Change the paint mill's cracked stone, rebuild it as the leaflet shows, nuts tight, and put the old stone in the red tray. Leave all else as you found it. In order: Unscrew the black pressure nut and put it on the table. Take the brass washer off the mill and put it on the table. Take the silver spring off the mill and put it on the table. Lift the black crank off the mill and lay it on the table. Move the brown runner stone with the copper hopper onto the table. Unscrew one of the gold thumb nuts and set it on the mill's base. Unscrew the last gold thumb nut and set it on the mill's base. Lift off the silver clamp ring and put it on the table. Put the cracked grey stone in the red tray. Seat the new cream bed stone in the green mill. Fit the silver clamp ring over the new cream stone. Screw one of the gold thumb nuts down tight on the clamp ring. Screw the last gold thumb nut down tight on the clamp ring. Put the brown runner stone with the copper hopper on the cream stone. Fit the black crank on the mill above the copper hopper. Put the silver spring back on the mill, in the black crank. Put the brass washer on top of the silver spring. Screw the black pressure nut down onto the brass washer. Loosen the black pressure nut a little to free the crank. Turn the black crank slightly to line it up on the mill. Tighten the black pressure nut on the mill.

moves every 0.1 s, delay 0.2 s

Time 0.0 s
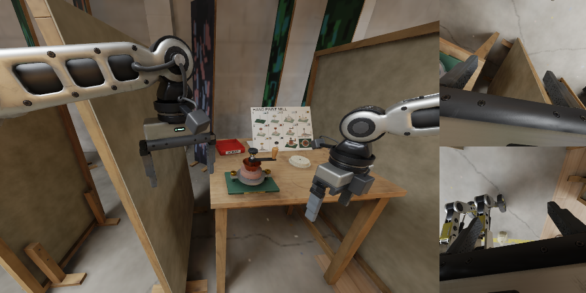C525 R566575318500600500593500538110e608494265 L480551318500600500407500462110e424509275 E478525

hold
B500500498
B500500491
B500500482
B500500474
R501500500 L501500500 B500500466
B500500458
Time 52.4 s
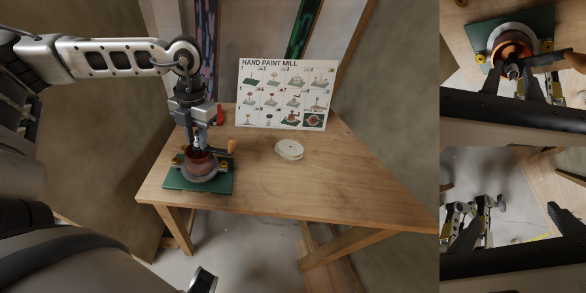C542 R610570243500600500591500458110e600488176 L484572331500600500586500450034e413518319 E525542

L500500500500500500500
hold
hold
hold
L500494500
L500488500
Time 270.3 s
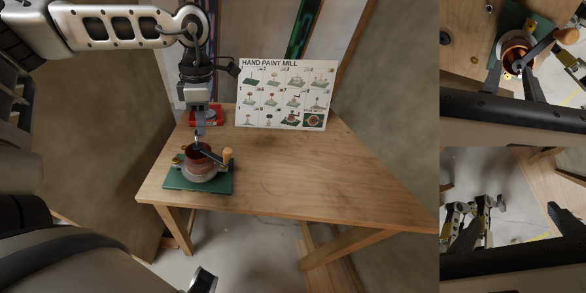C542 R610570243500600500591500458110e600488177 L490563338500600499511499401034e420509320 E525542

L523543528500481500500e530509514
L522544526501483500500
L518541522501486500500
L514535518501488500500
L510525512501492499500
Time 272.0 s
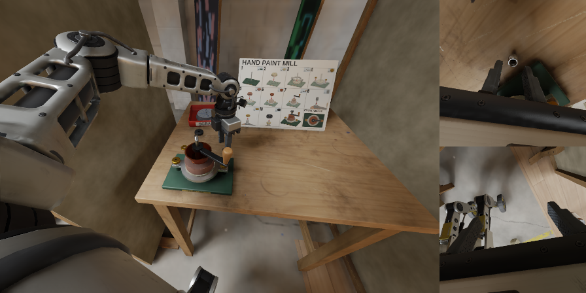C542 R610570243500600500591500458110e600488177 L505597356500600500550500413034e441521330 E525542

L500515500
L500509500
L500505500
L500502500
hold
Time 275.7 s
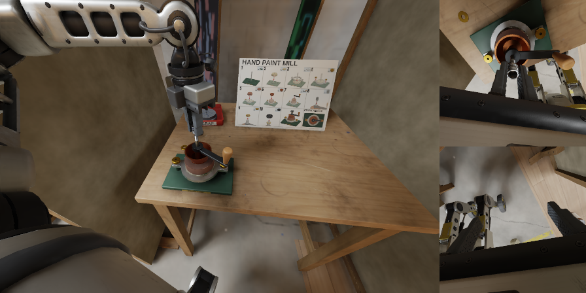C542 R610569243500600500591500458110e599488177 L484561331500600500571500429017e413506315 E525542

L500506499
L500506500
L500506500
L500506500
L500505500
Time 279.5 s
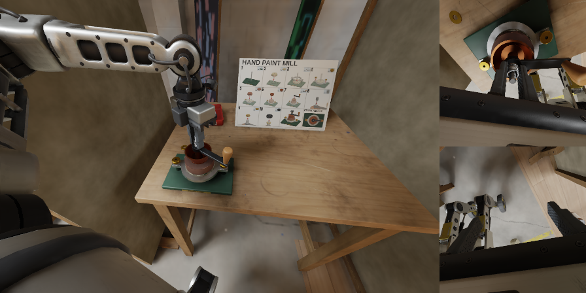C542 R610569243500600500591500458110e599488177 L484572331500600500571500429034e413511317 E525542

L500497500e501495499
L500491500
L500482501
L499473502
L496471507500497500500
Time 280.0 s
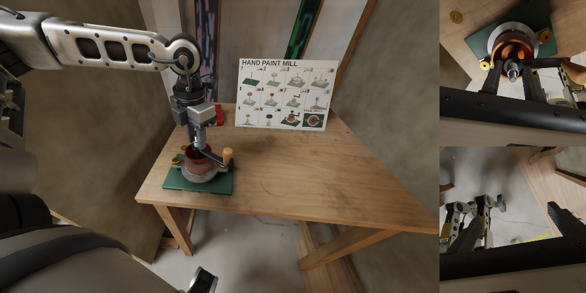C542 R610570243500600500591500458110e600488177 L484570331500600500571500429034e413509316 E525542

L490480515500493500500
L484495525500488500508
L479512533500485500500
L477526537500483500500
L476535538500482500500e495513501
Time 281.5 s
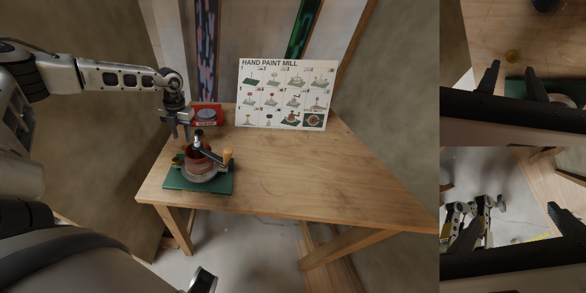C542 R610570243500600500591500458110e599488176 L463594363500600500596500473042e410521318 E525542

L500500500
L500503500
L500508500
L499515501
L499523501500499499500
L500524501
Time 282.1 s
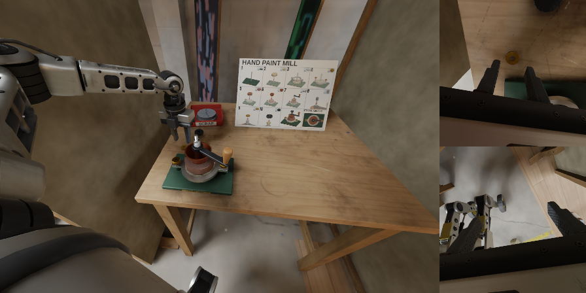C542 R610570243500600500591500458110e599488177 L463597363500600500596500473042e410522319 E525542

L500518500
L500510500
L500506500
hold
L500503500
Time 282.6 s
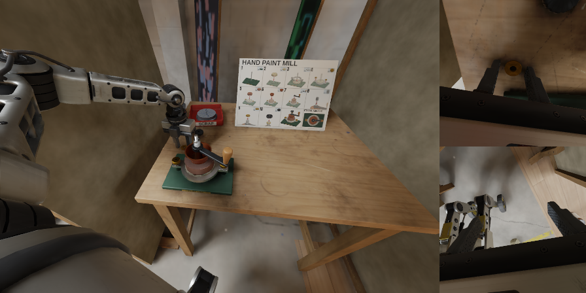C542 R610570243500600500591500458110e599488177 L463605364500600500597499474042e411525320 E525542

L500503500500500500480
hold
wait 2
L500503500500500500494
hold
hold
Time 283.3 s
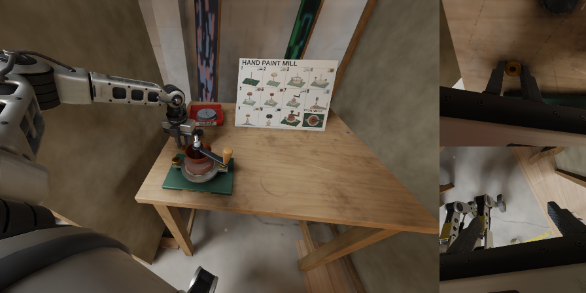C542 R610570243500600500591500458110e600488177 L463605364500600500597500474027e412525320 E525542

L500497500
L500488499
L502473497500499500500
L505462492500497500500
L510453485500493500500
L515449476500489500500e496481493
L519450469499486500500e499479494
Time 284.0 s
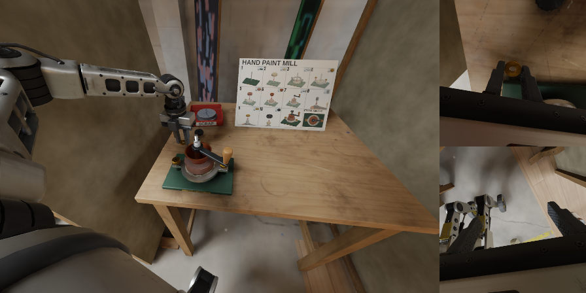C542 R610570243500600500591500458110e599488177 L465593361500600501597500478027e409521317 E525542

L522454465499484500500
L524458462499482500500
L525462460499482500500
L523471463499483500500
L520481468499485500500
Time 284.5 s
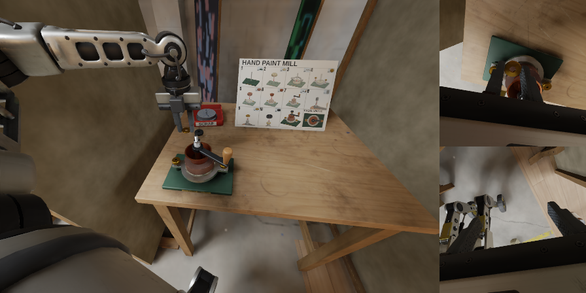C542 R610570243500600500591500458110e600488177 L476567343501600501600499507027e410510315 E525542

L514492478499490500500
L508501488500495500500e506493500
L504503495500498500500
hold
hold
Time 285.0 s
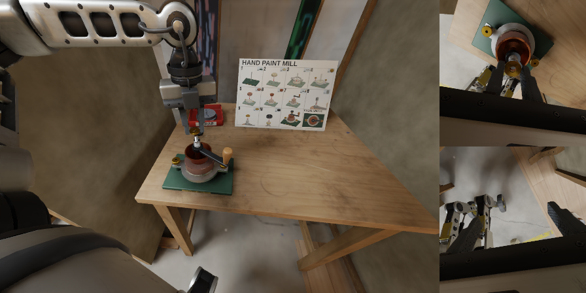C542 R610570243500600500591500458110e600488177 L484561331500600501597500526027e413505315 E525542

hold
hold
L500501500499500500500
L500503500
L500504500
L500505500
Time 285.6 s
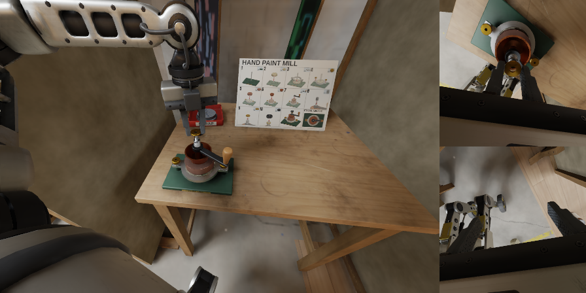C542 R610570243500600500591500458110e599488177 L484562331500600500597500526027e413506315 E525542

L500506500
L500506500
L500505500
L500505500
L500506500
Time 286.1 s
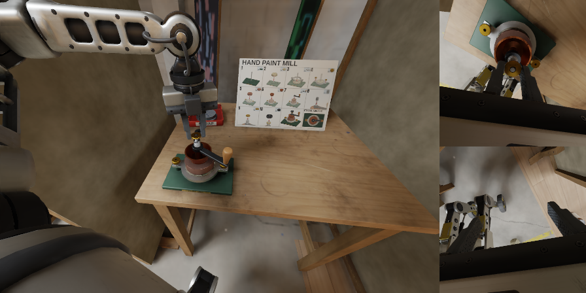C542 R610570243500600500591500458110e599488177 L484565331500600500597500526027e413507316 E525542

L500506500
L500505500
hold
hold
L500501500500500500515
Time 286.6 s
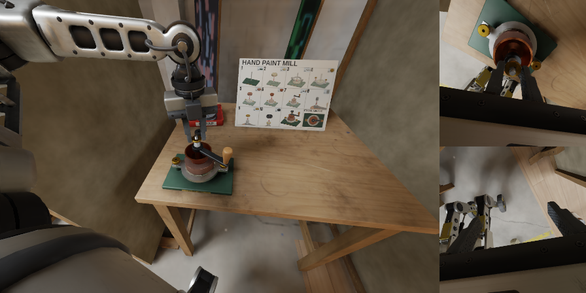C542 R610570243500600500591500458110e599488177 L484567331500600500597500526027e413507316 E525542

hold
hold
hold
L500498500
L500493500
L500491503500499500500
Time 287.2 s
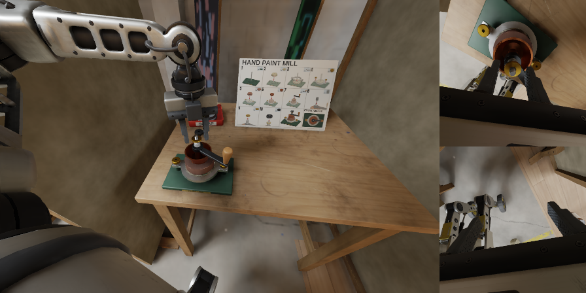C542 R610570243500600500591500458110e599488177 L484567331500600500597500526042e413507316 E525542

L499494510500497500500
L497500520500495500500
L496509532500492500500
L495517541500489500512
L493523547500487500500e511507509
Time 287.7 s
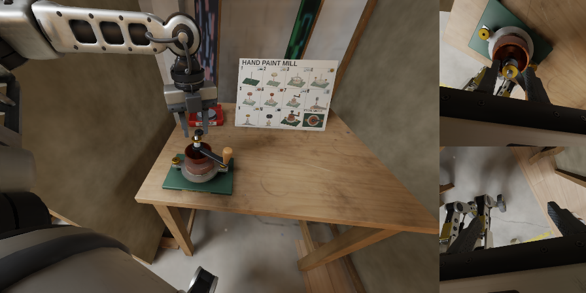C542 R610570243500600500591500458110e599488177 L483565337500600500595500531042e414508317 E525542

L493527551500487500500
L493529553501487500500
L493530552501486500500
L493530551501486500500
L494529548501487500500
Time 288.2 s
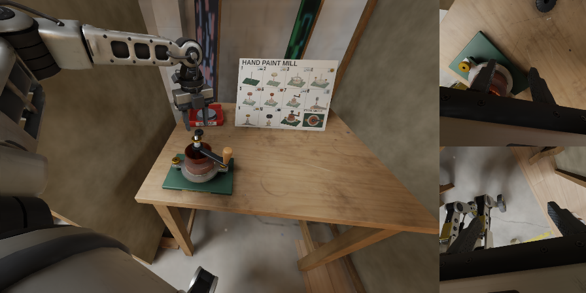C542 R610570243500600500591500458110e599488176 L480579363500600499585500553054e423514323 E525542

L495525541501489500500
L496520532501492500500
L498513521501495500500
L500507512501497500500
L500503505
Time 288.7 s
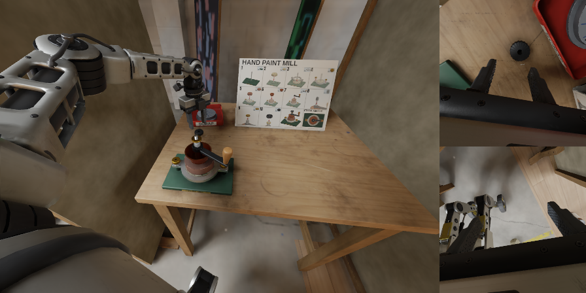C542 R610569243500600500591500458110e599488176 L476592385500600499572501569054e435523329 E525542

hold
hold
hold
L500504501
L500511501
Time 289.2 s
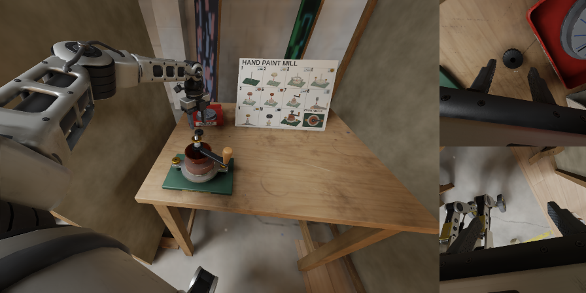C542 R610570243500600500591500458110e599488177 L476593387500600500571500571054e436523329 E525542

L500519500
L500523500
L500520500
L500514500
L500508500
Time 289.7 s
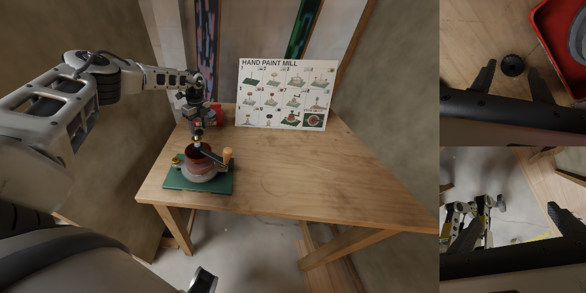C542 R610570243500600500591500458110e599488176 L476602387500600500571500571054e437528330 E525542

L500504500
hold
hold
L500500500500500500471
hold
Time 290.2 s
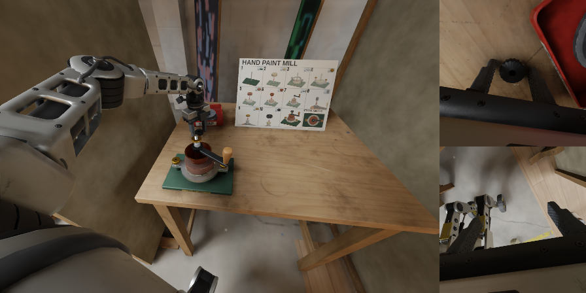C542 R610570243500600500591500458110e599488177 L476605387500600500571500571054e437529330 E525542

hold
hold
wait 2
L500494499
L501486499500499500500
L501474495500498500500
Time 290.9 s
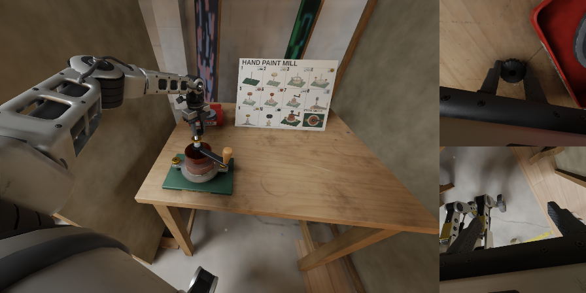C542 R610570243500600500591500458110e599488176 L476604387500600500571500571036e437529330 E525542

L501465489500497500500e488476494
L503457477500494500500
L505454465500490500500
L505456457500488500500
L506460453499487500500
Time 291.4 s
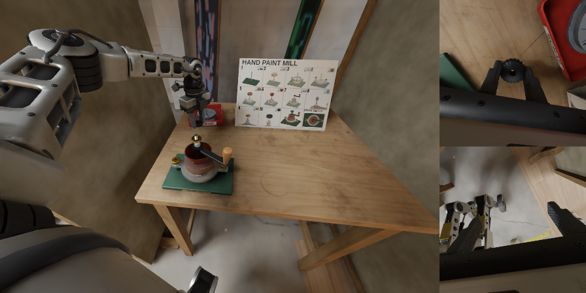C542 R610570243500600500591500458110e599488177 L478584378500600501564499577036e428516326 E525542

L507464450499485500500
L507467448499485500500
L507471446499485500500
L508474445498484500500e489483486
L507481450499485500500
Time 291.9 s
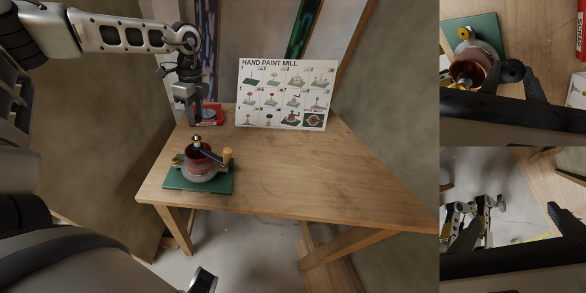C542 R610569243500600500591500458110e600488177 L481565350500600501541499591036e417506317 E525542

L506488458499488500500
L504497472499492500500
L502502484499495500500
L501503493
hold
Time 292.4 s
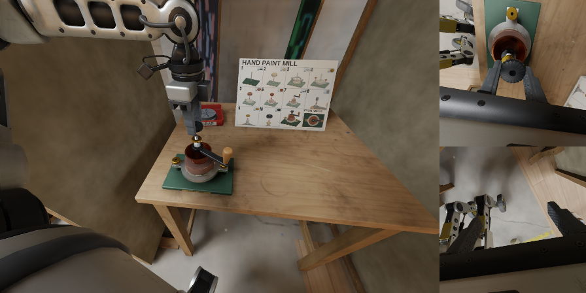C542 R610570243500600500591500458110e600488177 L484560331500600501522499597036e414501313 E525542

hold
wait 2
L500501500
L500502500
L500504500
L500506500
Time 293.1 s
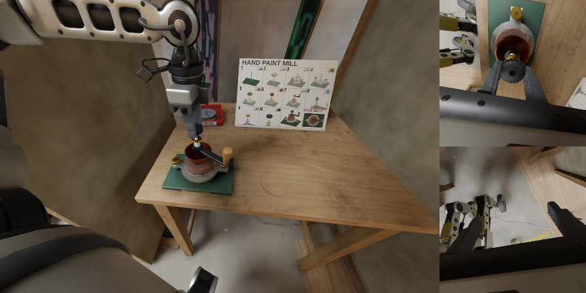C542 R610570243500600500591500458110e599488177 L484561331500600500522500598036e414502313 E525542

L500506500
L500505500
L500505500
L500505500
L500503500
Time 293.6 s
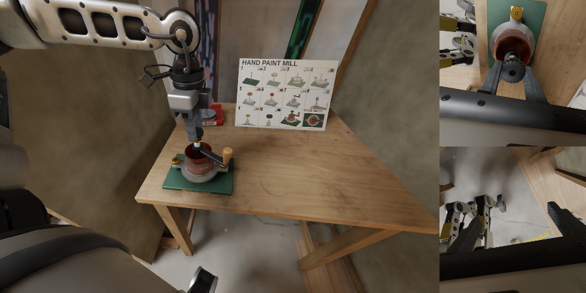C542 R610570243500600500591500458110e600488177 L484564331500600500522500598036e414503314 E525542

hold
hold
L501501501500525500500
L501501501500550500500e501505503
L501501501500559500500
L501501501500560500500
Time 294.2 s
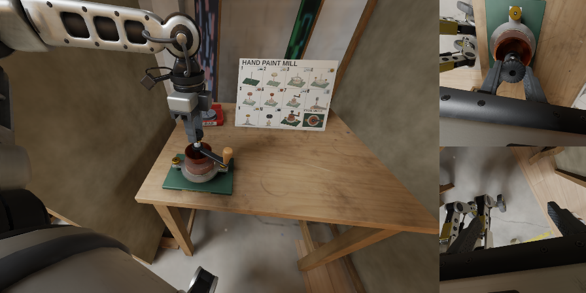C542 R610570243500600500591500458110e600488177 L484564331500600500546500589036e414504315 E525542

L501501501500561500500e501506503
L502501501500561500500
L502501501501560500500
L502501501500560500500
L502501501500560500500e501504502
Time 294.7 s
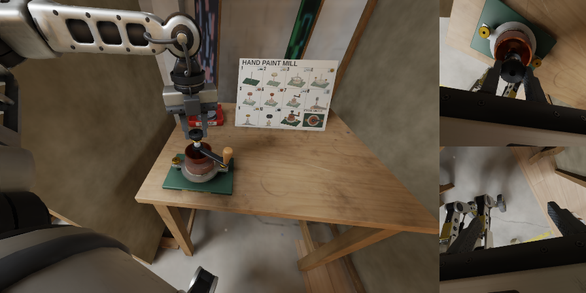C542 R610569243500600500591500458110e600488177 L484564331500600500600500497036e414508316 E525542

L502501501500560500500
L502501500500561499500
L502501500500561499500e500505502
L502501500500560500500
L502501500500560499500
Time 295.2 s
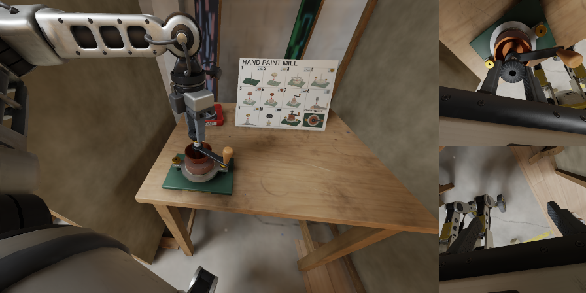C542 R610569243500600500591500458110e600488177 L484564331500600500541500409036e413511317 E525542

L502501499500560499500
L502501499500561500500e500504502
L502501499500561500500
L502501499500560499500
L501501499499560500500e500504501
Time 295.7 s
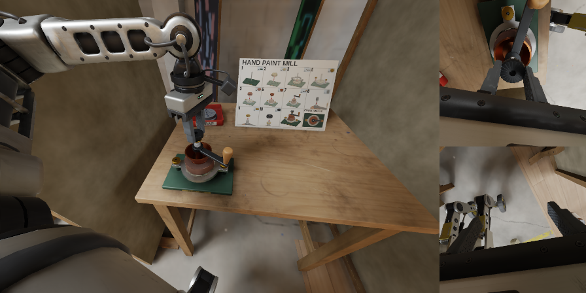C542 R610570243500600500591500458110e600488177 L484565330500600500435500424036e413514318 E525542

L501501499500561500500
L501501499500561500500
L501501499499560500500e501504502
L501501499499560500500
L501501500500558500500
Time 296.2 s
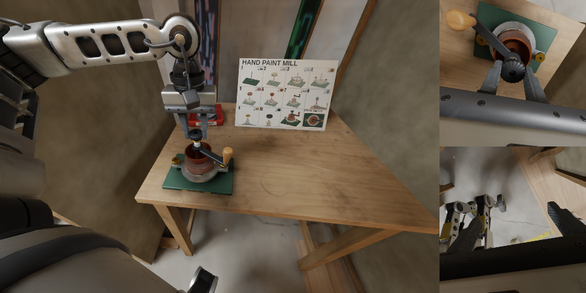C542 R610569243500600500591500458110e600488176 L484564330500600500403500525036e413516319 E525542

L501501500500542500500
L501501500500523500500
L501501500500510500500
hold
hold
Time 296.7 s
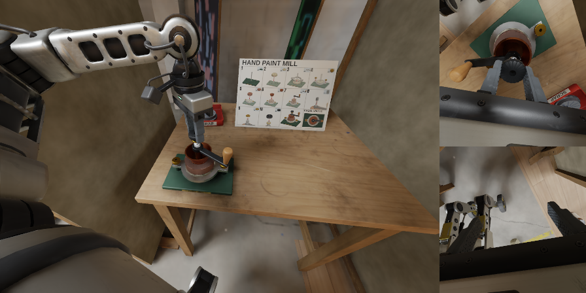C542 R610570243500600500591500458110e600488177 L484565331500600500446500584036e413519320 E525542

L500500500
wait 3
L500500500500500500512
hold
L500500500500498500500
L500500500500480500500
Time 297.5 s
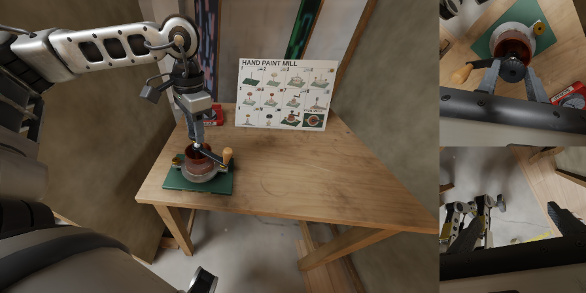C542 R610570243500600500591500458110e600488177 L484565331500600500447500585048e413519320 E525542

L501501500500457500500
L501501500500444500500e501495499
L500500500499441500500
L500499500499440500500
L500500500500440500500
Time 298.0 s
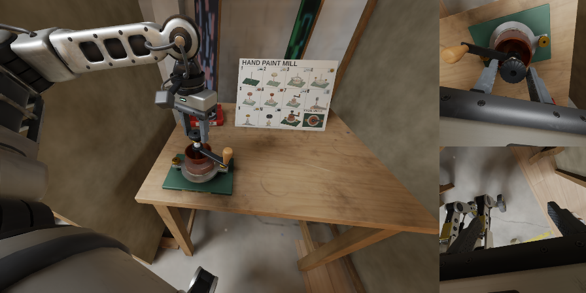C542 R610570243500600500591500458110e599488176 L484565331500600500406500535048e413517319 E525542

L500500500500441500500e500494498
L500500500500441500500
L500500500500440500500
L500501500500440500500e499494498
L500500500500440500500
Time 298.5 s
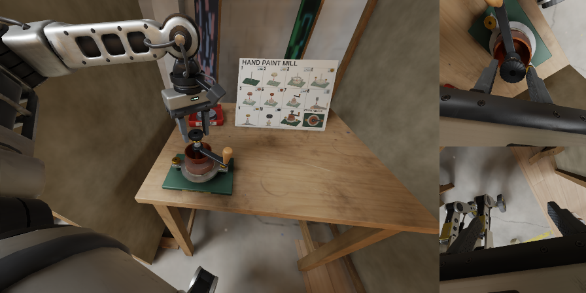C542 R610569243500600500591500458110e599488177 L484565331500600500428500431048e413515319 E525542

L501499500500441500500
L500500500500441500500
L500500500500440500500e500494498
L500500500500440500500
L500500500500440500500
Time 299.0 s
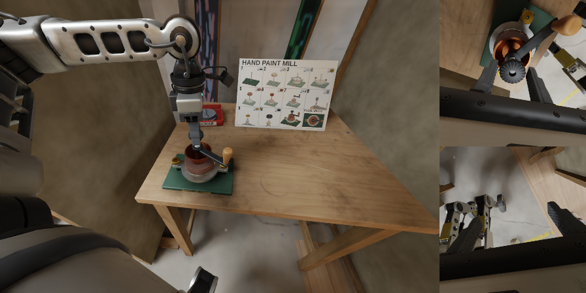C542 R610570243500600500591500458110e600488177 L484565331500600500531500405048e413513318 E525542

L500500500500440500500e501493498
L500500500500441500500
L500500500500441500500
L500500500500440500500e502493498
L500500500500440500500
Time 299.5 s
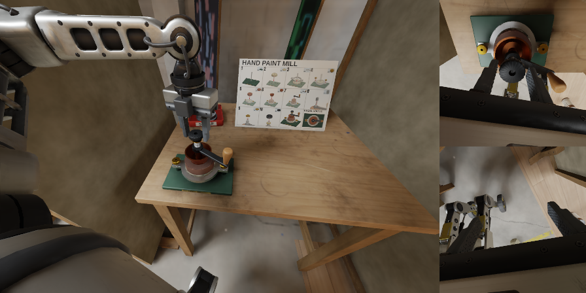C542 R610570243500600500591500458110e600488177 L484565331500600500599500487048e413510317 E525542

L501500500500441500500
L500500500500441500500e502494498
L500500500500441500500
L500500500500456500500
L500500500499475500476
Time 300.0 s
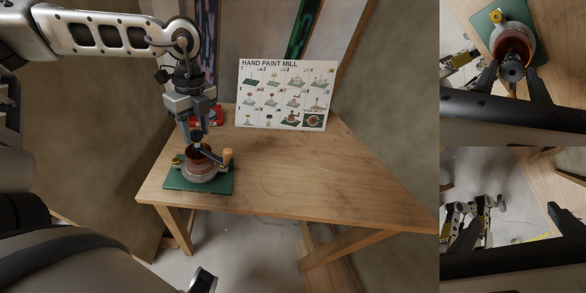C542 R610570243500600500591500458110e600488177 L484565331500600500555500584048e414506316 E525542

L500500500500488500500
L500500500500496500500
hold
L500500500500502500500e501495498
L500500500500521500500e501499500
